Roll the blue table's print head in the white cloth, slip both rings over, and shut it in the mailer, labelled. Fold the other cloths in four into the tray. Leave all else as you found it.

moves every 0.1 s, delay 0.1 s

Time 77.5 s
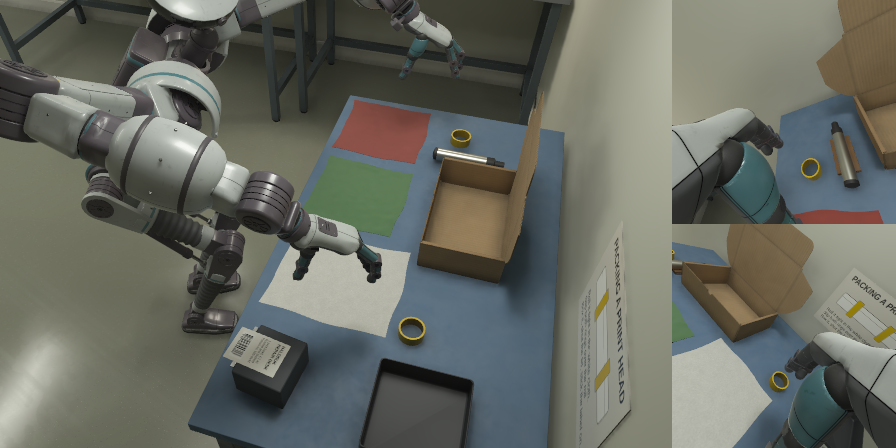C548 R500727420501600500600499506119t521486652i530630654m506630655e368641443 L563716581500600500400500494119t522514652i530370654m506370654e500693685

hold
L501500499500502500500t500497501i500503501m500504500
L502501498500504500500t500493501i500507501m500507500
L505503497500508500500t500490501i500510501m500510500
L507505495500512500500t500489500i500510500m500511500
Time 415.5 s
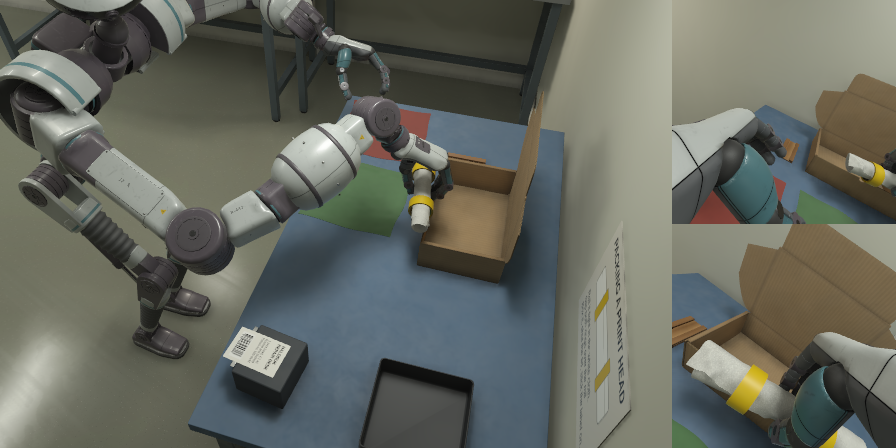C548 R556741493503600503599497483031t520528654i529580655m506580655e434717434 L520725575524564427405500468083t521494653i530390655m505390655e430716706

R528499500500503499500e515493519
R528499499499503499500
R529499500499503499500
R529499500500504499500
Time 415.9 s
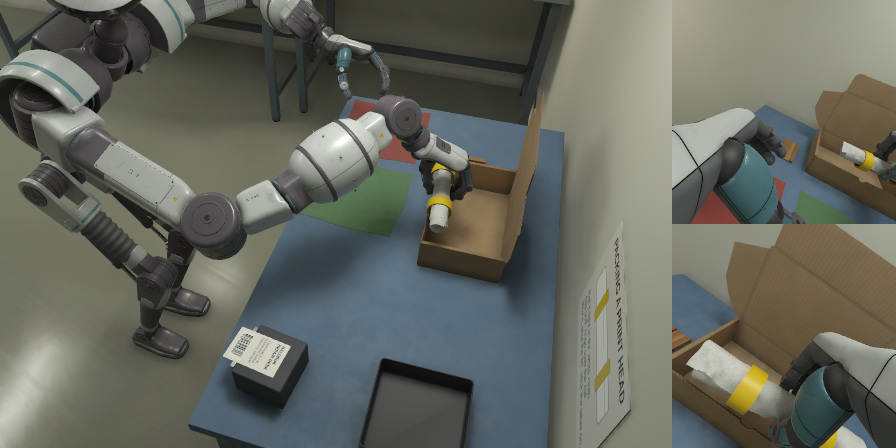C548 R567741492504600503598497479031t520528654i529580655m506580655e441715442 L520725574524564427405500468083t521494653i530390655m505390655e430716706

R528498499500504499500
R528498499499503499500
R528498499499503499500
R527498500500503499500
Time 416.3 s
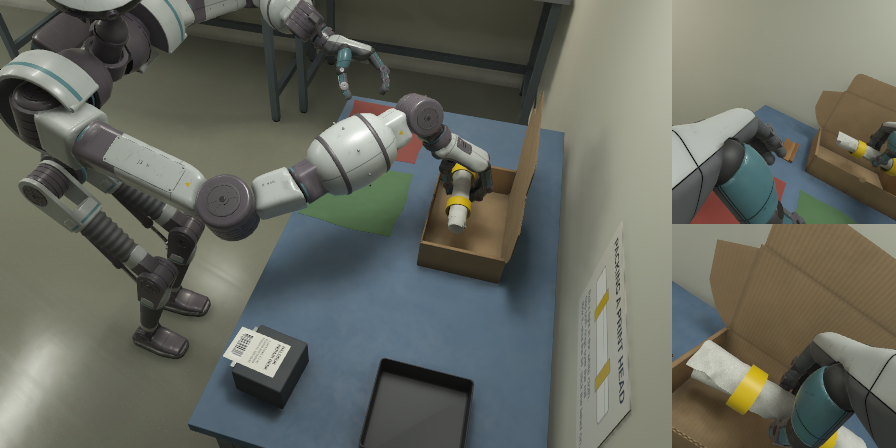C548 R579742492504600502597497475031t520528654i529580655m506580655e447711453 L520725574524564427405500468083t521494653i530390655m505390655e430716706

R525498500500503499500
R519499500
R512498500499502499500
R505497499
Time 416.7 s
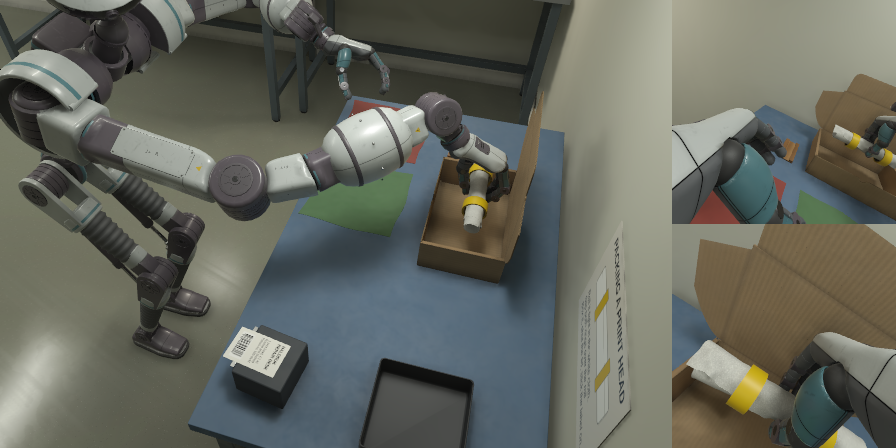C548 R587742492504600503596497472031t520528654i529580655m506580655e451708462 L520725575524564427405500469083t521494653i530390655m505390655e430716706

hold
hold
hold
hold
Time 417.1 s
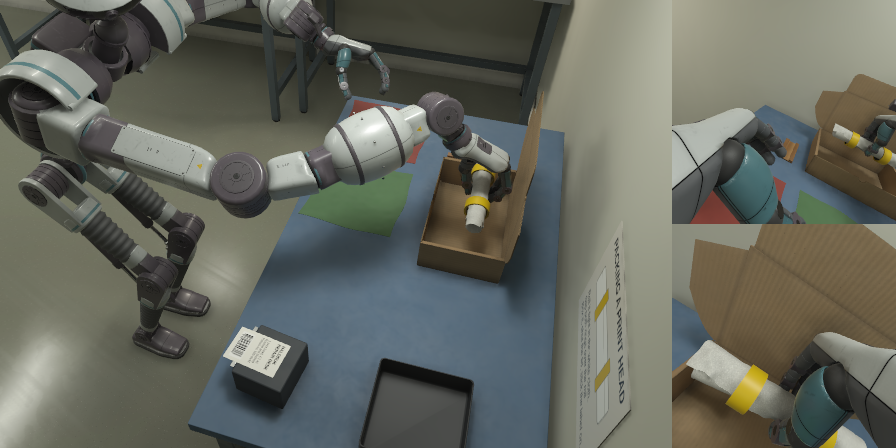C548 R587742492505600502596496471031t520528654i529580655m506580655e451708462 L520725574524564427405500469083t521494653i530390655m505390655e430716706

hold
R500498500
hold
R500497501
Re500496499
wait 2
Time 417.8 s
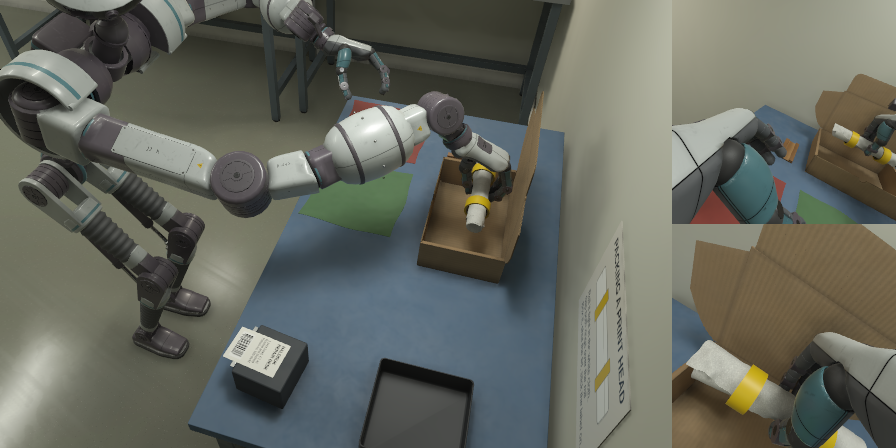C548 R587742492505600502596496471031t520528654i529580655m506580655e451707462 L520725575524564427405500469083t521494653i530390655m505390655e430716706

hold
hold
R499501500
R499503499
R499507498
